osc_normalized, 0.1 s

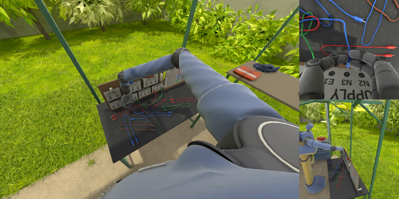R 788 -90 90, 5 1 -100, -14 99 1, 2, tips 0 -14 159, 15 9 160, -15 12 160. Base. Head -23 49. Camera 131 -36 909, 60 -26 -76, -40 -92 0

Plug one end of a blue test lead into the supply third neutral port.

[0.000, 0.000, 0.000, 0.000, 0.000, 0.000, 1.00, 0.000, 0.004, -0.006, 0.000, 0.000, 0.000, 0.000, -0.009, -0.003, 0.000, 0.000, 0.000, 0.000, 0.000]
